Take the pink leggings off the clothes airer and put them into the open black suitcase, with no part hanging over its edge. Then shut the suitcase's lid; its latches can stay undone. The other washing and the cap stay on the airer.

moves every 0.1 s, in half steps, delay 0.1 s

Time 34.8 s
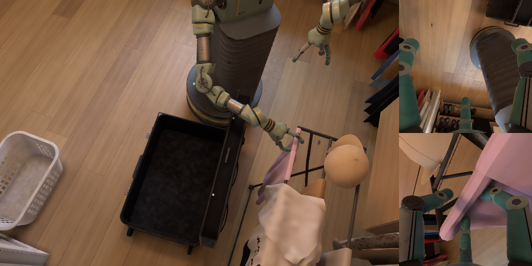C565 R616833394585541467462591515051t500469647i528516647m468519646e512810459 L626778478500600500409500458142t500582647i571459647m429459647e672723530

R474486514m505497501
R480488511m505497500
hold
hold
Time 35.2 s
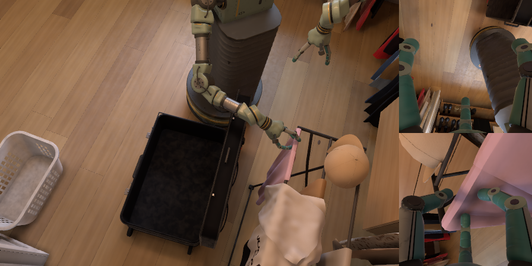C565 R613831396585541467462591515046t500469647i526515647m472516647e507810459 L626777478500600500409500458142t500582647i571459647m429459647e672723530

Rt500502500i498499500
Rt500501500i499500500m501499500
Rt500505500i496498500m504498500
Rt500506500i495497500m504497500
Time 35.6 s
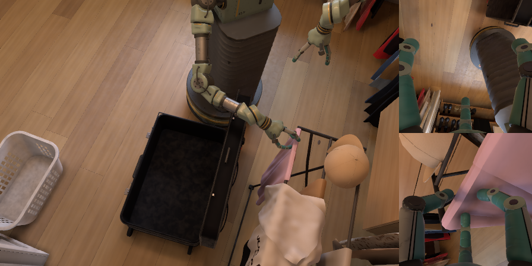C565 R613831396585541467462591515043t500471647i525514647m474515647e507810459 L626778478500600500409500458142t500582647i571459647m429459647e672723530

Rt500506500m504497500
Rt500506500i495497500m504497500
Rt500506500i495497500m505498500
Rt500507499i495497500m505498500
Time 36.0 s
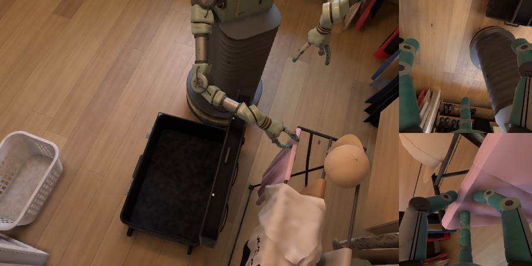C565 R613831396585541467462591515031t500477647i520511647m478512647e507810459 L626777478500600500409500458142t500582647i571459647m429459647e672723530

Rt500508499i495497500m505497500
Rt500503499i494497500m505497500
R500500503i494496499m505497500
Ri493495498m506496499
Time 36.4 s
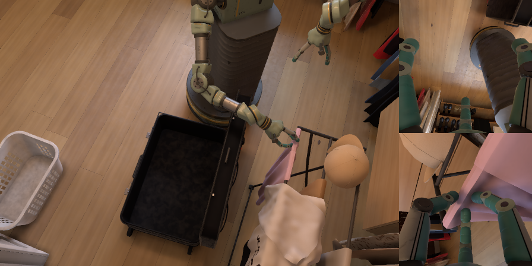C565 R613831396585541467462591515024t500479648i516510648m483510647e507810459 L626777478500600500409500458142t500582647i571459647m429459647e672723530

Ri493495498m506496499
Rm506496499
Ri498498499m506496499
Rm507496499
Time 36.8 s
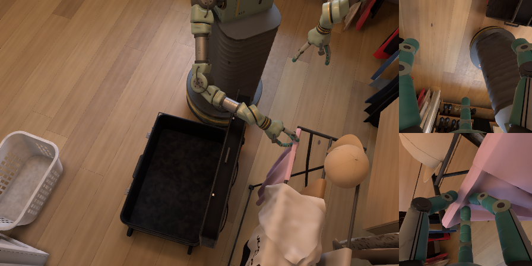C565 R612831396585541467462591515020t500477648i512508648m487508648e507810459 L625777478500600500409500458142t500582647i571459647m429459647e672723530

Rt500506498i496497498m504497498
Rt500510496i491494495m508495495
Rt500513495i486492493m512492492
Rt500515494i486491492m513491492
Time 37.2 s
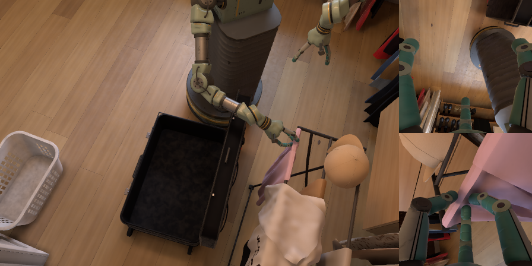C565 R612831396585541467462591515016t500478648i511507647m490507647e507810459 L625777478500600500409500458142t500582647i571459647m429459647e672723530

Rt500514494i488492493
hold
hold
hold
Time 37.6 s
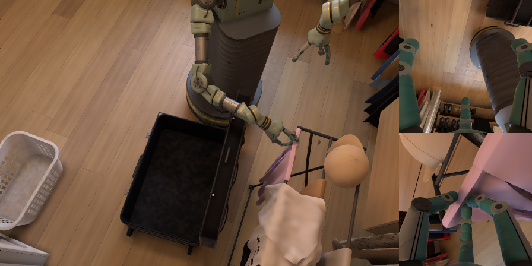C565 R612831396585541467462591515011t500478648i507506645m493506645e507810459 L625777478500600500409500458142t500582647i571459647m429459647e672723530

hold
hold
hold
hold
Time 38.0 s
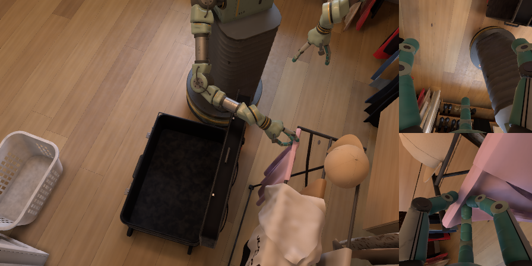C565 R612831396585541467462591515011t500478648i507506645m493506645e507810459 L625777478500600500409500458142t500582647i571459647m429459647e672723530

hold
hold
hold
hold
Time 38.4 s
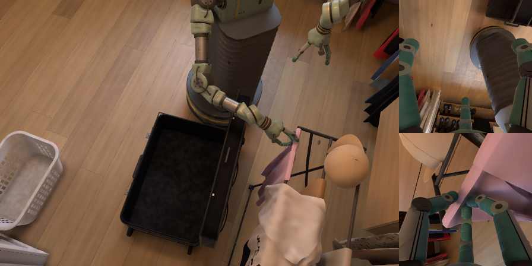C565 R612831396585541467462591515011t500478648i507506645m493506645e507810459 L625777478500600500409500458142t500582647i571459647m429459647e672723530

hold
hold
hold
hold
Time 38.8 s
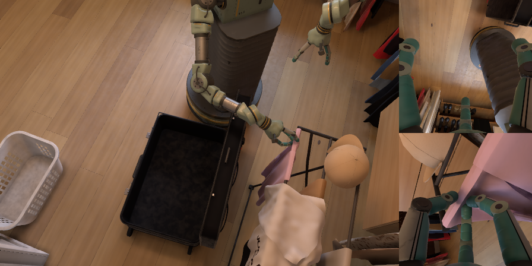C565 R612831396585541467462591515011t500478648i507506645m493506645e507810459 L625777478500600500409500458142t500582647i571459647m429459647e672723530

hold
hold
hold
hold
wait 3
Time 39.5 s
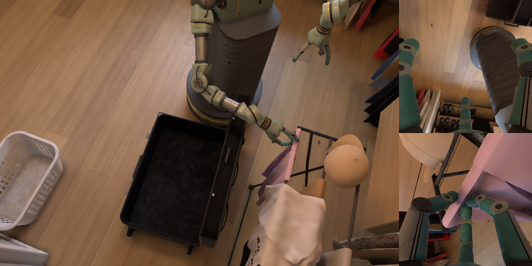C565 R612831396585541467462591515011t500478648i507506645m493506645e507810459 L625777478500600500409500458142t500582647i571459647m429459647e672723530

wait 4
R500496503
hold
hold
Ri491493494
R500496503
hold
hold
hold
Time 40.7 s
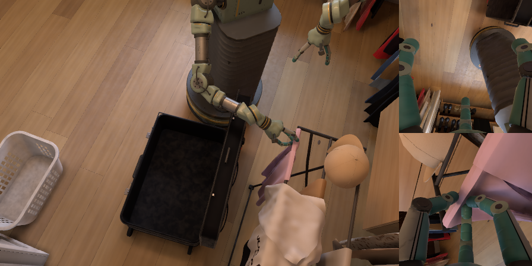C565 R612831396585541467462591515010t500479647i507506645m493506645e506810459 L626777478500600500409500458142t500582647i571459647m429459647e672723530

hold
Rt500511496i494494496m506494496
Rt500504497i503499499m497499499
Rt500498499i512505501m488505501
Rt500496499i514506501m485506501
Rt500495500i514507502m486506502
Rt500497500i507503501m493503501
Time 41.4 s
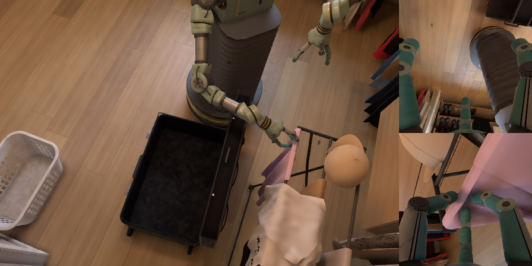C565 R612831396585541467462591515027t500477646i518511646m482511646e506810459 L626777478500600500409500458142t500582647i571459647m429459647e672723530

Rt500499500i502501500
hold
R501498501m500500501
R506500500m501500500
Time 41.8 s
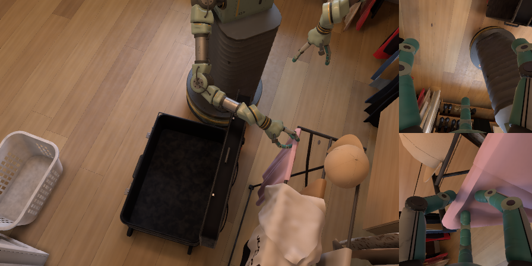C565 R612831396585541467462591515035t500475646i522513647m478513646e506810459 L626777478500600500409500458142t500582647i571459647m429459647e672723530

R506500500t500505500i496497500m504497500
R504500501m505497500
Rt500505500i496498500
Rt500505500i496498500m505497500
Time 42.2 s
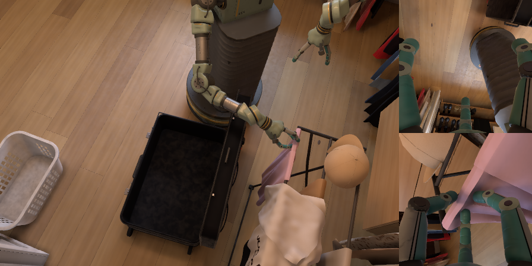C565 R613831395585541467462591515028t500477647i519511647m481511647e507810459 L626777478500600500409500458142t500582647i571459647m429459647e672723530

Rt500501500i495497500m505497500
Rt500501499m506496499
Ri495497500m506496499
Ri494497499m506496499
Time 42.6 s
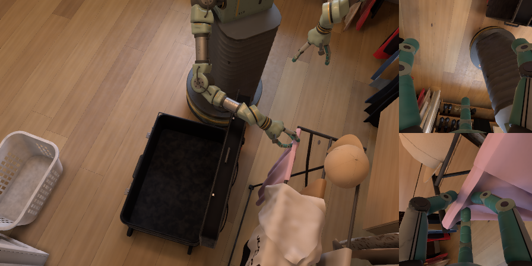C565 R613831395585541467462591515024t500476647i516509647m485509648e507810459 L625777478500600500409500458142t500582647i571459647m429459647e672723530

Ri494496499m504497499
Rt500502499i493496499m502498499
hold
Rt500505498i494496497m507495497
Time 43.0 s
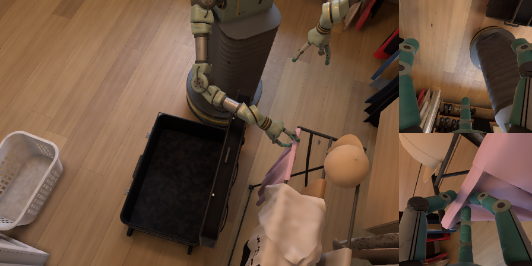C565 R613831395585541467462591515022t500475647i513508648m486509648e507810459 L625777478500600500409500458142t500582647i571459647m429459647e672723530

Rt500509497i491494494m511493495
Rt500512496i488492492m514491493
hold
R500496503m509492494
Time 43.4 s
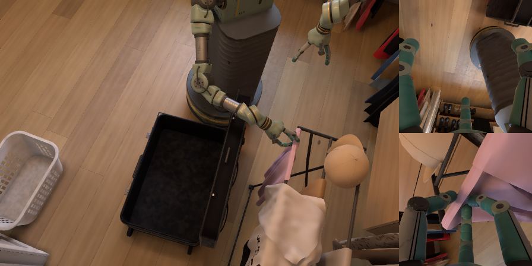C565 R613831395585541467462591515015t500476647i508507646m492508646e507810459 L625777478500600500409500458142t500582647i571459647m429459647e672723530

hold
R499496504
hold
R499494504
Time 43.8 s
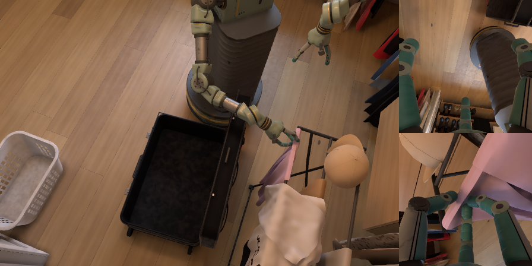C565 R613831396585541467462591515012t500477647i508507645m494507645e507810459 L626777478500600500409500458142t500582647i571459647m429459647e672723530

R497494506
R496494504
R496494504t500510496i492493495
R496494504m506494496
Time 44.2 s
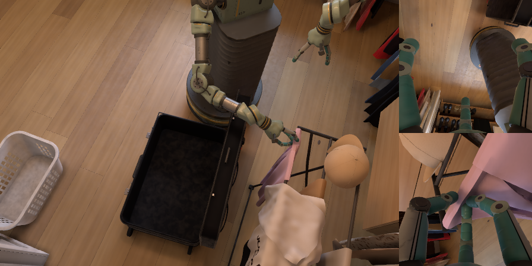C565 R612831396585541467462591515009t500479647i507506645m495505644e506810459 L626777478500600500409500458142t500582647i571459647m429459647e672723530

R496494504
R494494506i492494495
R494494506
R493494504
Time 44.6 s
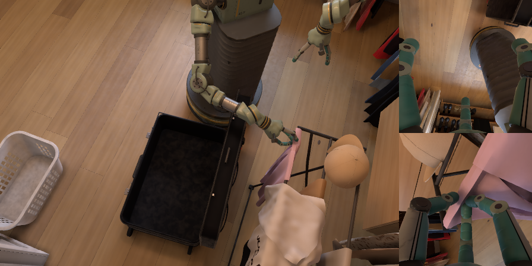C565 R612831396585541467462591515007t500480646i507505645m496504644e506810459 L626777478500600500409500458142t500582647i571459647m429459647e672723530

R493494504
R493494504
R491494506t500508497
R491494506
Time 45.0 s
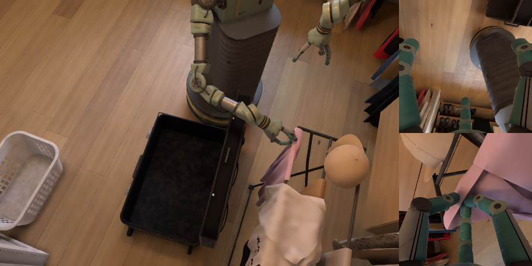C565 R611830396585541467462591515005t500482645i506503645m495503644e505810459 L626777478500600500409500458142t500582647i571459647m429459647e672723530

R491492506
R491492506i492496496m507496496
R493492507
hold
